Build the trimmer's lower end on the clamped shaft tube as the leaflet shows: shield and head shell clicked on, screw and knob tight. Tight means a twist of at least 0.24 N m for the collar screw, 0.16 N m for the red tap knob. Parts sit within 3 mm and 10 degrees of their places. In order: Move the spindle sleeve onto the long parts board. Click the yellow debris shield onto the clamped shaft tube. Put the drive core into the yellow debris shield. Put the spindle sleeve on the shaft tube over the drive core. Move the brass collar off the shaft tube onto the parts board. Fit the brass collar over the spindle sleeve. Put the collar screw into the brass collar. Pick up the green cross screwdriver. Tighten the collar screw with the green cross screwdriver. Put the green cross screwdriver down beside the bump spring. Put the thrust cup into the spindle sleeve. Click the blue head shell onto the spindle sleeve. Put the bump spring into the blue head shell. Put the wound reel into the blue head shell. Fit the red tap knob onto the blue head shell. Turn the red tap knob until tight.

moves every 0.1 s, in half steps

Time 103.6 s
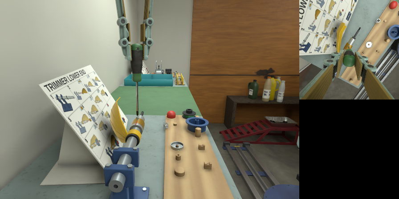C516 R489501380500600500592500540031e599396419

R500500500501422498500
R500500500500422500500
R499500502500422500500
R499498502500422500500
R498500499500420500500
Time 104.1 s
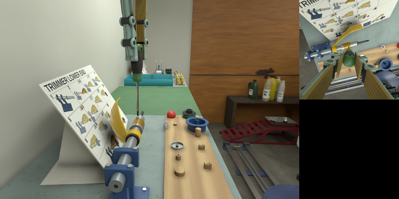C516 R489502380500600500539500592031e599396418

R500500500500420500500
R500500500500420500500
R500498500500420500500
R498498499500422500500
R498500499500422500500
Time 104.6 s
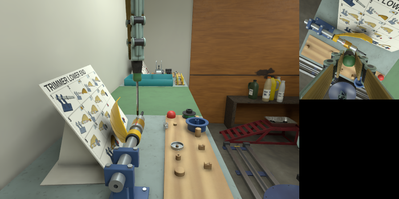C516 R489501380500600500470500595031e599396418

R500502500500420500500
R500500500500420500500
R500498500500422500500
R498498499500422500500
R500500500500420500500
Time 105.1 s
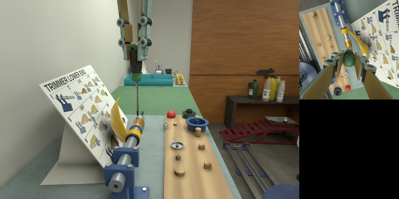C516 R488501380500600500409500541031e598396419

R500500500500420500500
R501500498500422500500
R501498498500422500500
R501500498500420500500
R500500500500420500500
